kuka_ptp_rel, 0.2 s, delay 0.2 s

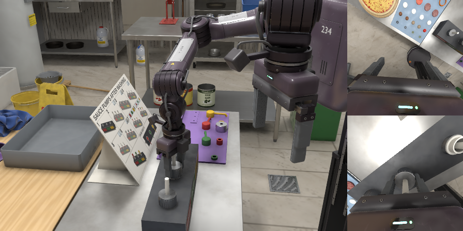R joints 80 29 -100 85 -74 -8 21, 494 -123 939, 0 0 -100, -82 -57 0, 49. L joints -18 140 27 99 -81 46 123, 456 346 1296, 0 0 -100, 0 -100 0, 110. Torso joints 857. Base. Camera 774 816 1601, -26 -86 -44, -96 29 -2

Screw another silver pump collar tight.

R: PTP_REL {A1 0.11, A2 -0.17, A3 -0.13, A4 -0.31, A5 -0.11, A6 0.52, A7 22.44}
R: GRIP(39.5)
L: PTP_REL {A1 0.12, A2 -0.06, A3 0.01, A4 0.12, A5 -0.05, A6 -0.02, A7 0.04}
